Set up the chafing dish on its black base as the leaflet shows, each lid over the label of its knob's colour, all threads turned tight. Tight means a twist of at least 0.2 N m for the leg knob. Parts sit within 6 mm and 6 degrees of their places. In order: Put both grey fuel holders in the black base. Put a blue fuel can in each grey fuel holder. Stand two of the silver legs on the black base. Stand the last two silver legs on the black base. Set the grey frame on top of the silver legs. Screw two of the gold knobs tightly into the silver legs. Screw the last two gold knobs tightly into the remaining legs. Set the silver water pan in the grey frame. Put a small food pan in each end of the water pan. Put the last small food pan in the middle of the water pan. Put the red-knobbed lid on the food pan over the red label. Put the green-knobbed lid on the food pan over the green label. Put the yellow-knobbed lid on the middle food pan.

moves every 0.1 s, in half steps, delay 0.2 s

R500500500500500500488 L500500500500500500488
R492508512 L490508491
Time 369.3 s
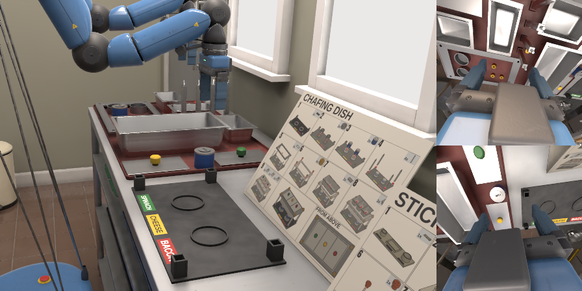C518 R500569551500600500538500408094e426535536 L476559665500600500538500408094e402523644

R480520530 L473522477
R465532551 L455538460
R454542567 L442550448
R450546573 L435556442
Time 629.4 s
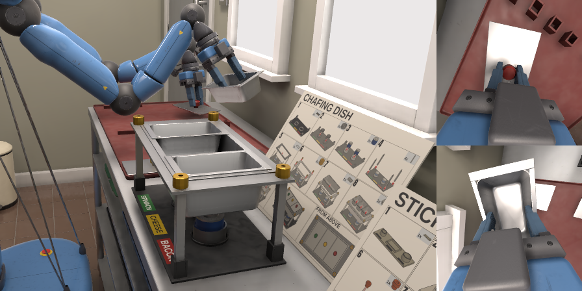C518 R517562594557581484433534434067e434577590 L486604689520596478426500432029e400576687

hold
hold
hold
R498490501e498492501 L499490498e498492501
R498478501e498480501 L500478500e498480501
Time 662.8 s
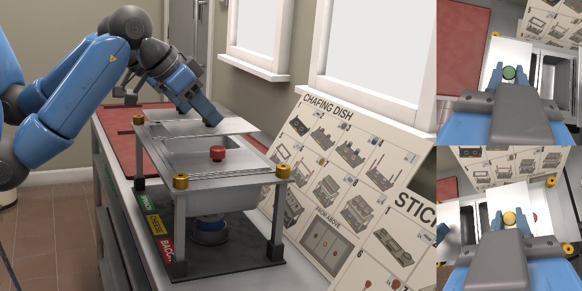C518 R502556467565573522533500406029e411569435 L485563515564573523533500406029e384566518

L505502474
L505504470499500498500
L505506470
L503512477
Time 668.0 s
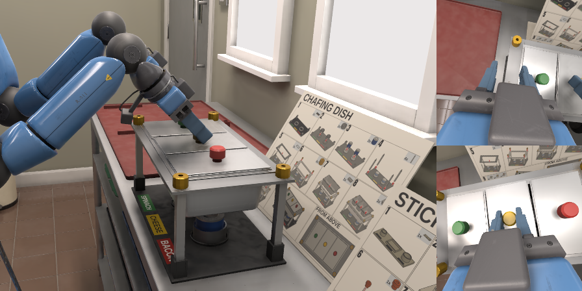C518 R497569481564573523533500406029e403571435 L479562529565573522533500406050e378569523

hold
hold
R500496500 L496498500500500500540
R500476500 L475490493500500500540
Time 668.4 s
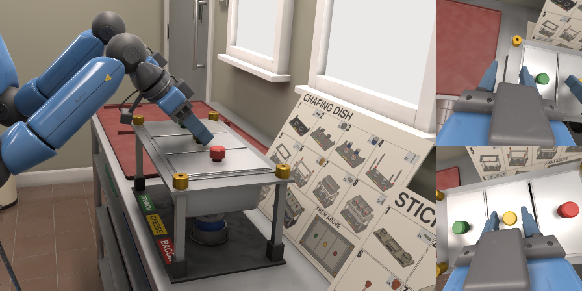C518 R497569481564574523533500406050e403571435 L479562529565573522533500406050e378569523

R495456498500500500540 L452480483500500500540
R469450489500500500540 L431470474500500500540
R441456479500500500540 L419464471500500500537
R424462473500500500540 L428468473
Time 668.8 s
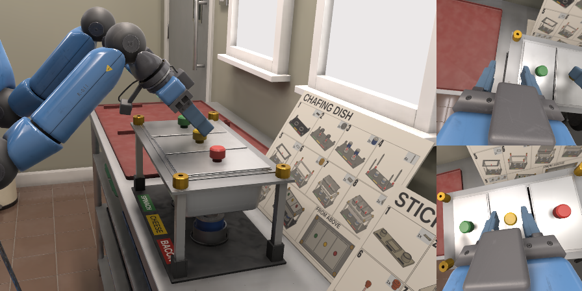C518 R494562480564574523533500406050e405571436 L470558526565573522533500406071e374570523

R421466470498500501530 L447478481
R436474477 L473490492
R457482485
R479492491 L503500501
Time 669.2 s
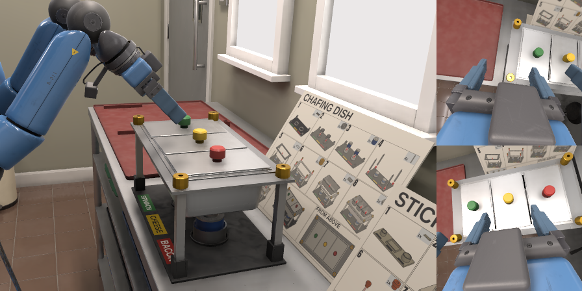C518 R478554475564574522534500406090e398572433 L457553522565572522533500406094e369571522

hold
hold
hold
hold
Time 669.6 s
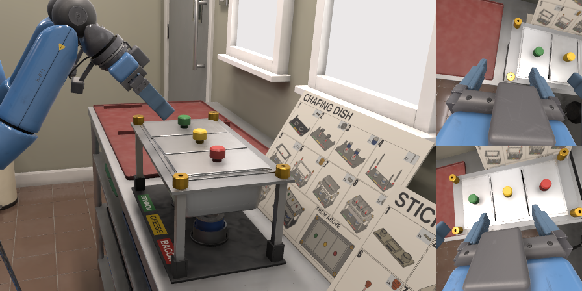C518 R476553474564574522533500406094e397572433 L458553522565573522533500406094e369571522

hold
hold
R514500488 L520502490500500500460
R530500473 L543504478500500500460
R543500458 L564504467500500500460
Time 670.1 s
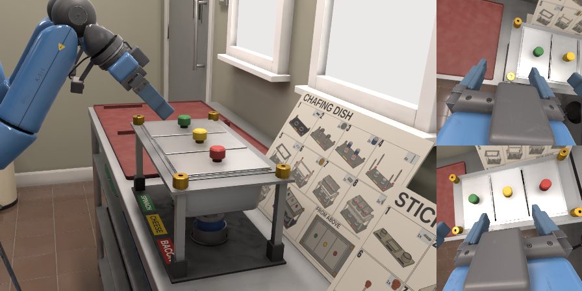C518 R476553474564574522533499406094e397572433 L458553522565573522533500406094e369571522

R548500454 L577506462500500500462
R540500462 L582506457500502500500
R528500473 L580506458
R514500486 L566510466
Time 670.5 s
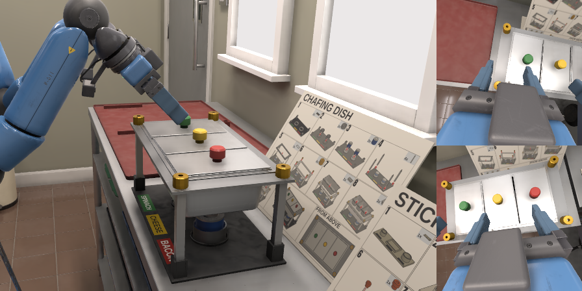C518 R484553466564574522534500406094e401572432 L471554515565573522533500406059e379568518

L548514476500500500500
L527522487
L508526494
L502518499
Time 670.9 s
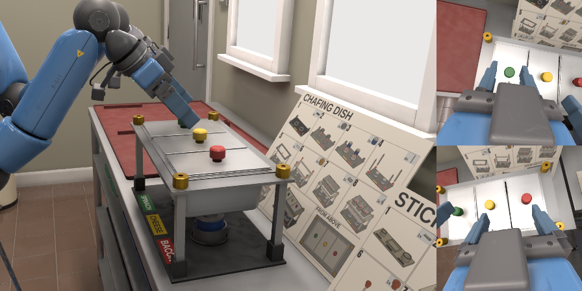C518 R488553462564574522534500406094e403572432 L486557508564573522533500405050e388564514

hold
L498500501
hold
L500502500
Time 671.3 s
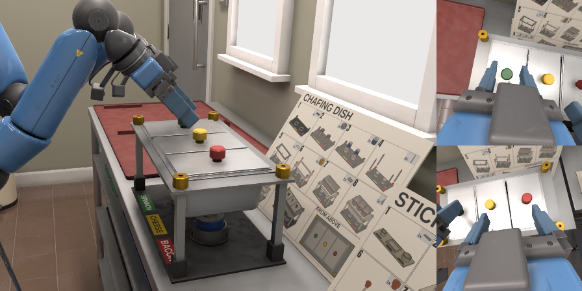C518 R488553462564574522533500406094e403572432 L487560507565573522532500405050e387564514

L498516501
L497532503
L499536503
L500532500
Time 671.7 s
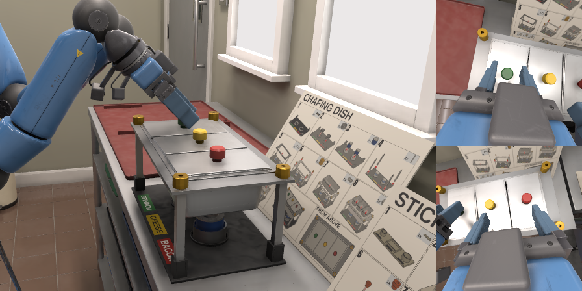C518 R488553462564574522533500406094e403572432 L487563507565573522532500405050e386565515

L499520498
hold
L500498500
L500498500500500500468
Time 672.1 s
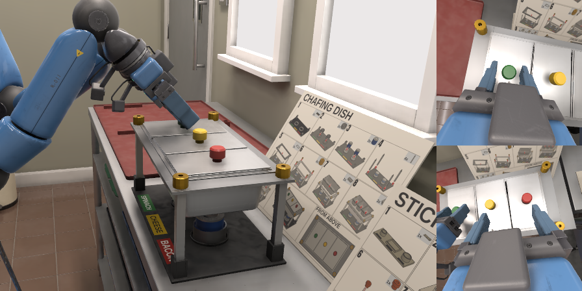C518 R488553462564574522533499406094e403572432 L487569507565573522532500405050e383566516

hold
hold
hold
hold
hold
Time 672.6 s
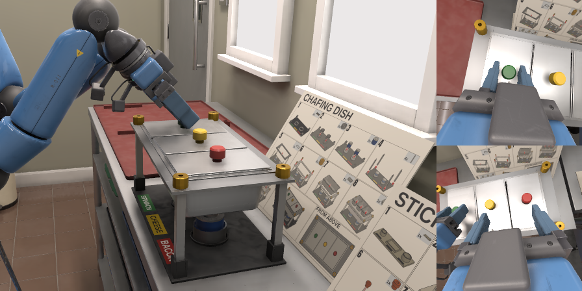C518 R488553462564574522533499406094e403572432 L487569507565573522532500405030e383566516

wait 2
L502498499
L504498498
L504498500
hold
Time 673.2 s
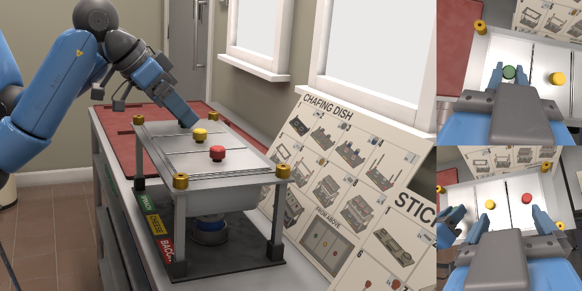C518 R488553462564574522533499406094e403572432 L487569507565573522532500405029e383566516

L500500500500500500521
hold
hold
hold
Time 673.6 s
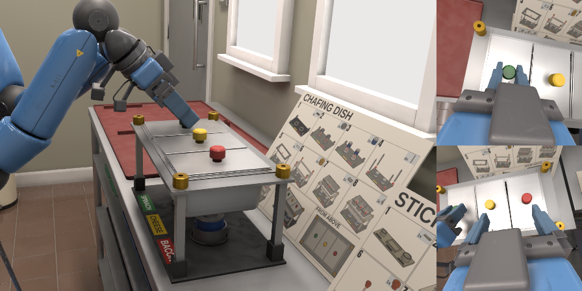C518 R488553462564574522533500406094e403572432 L488569507564573522532500405029e384566516

hold
hold
L500496500
L500476500
L493456499500500500540
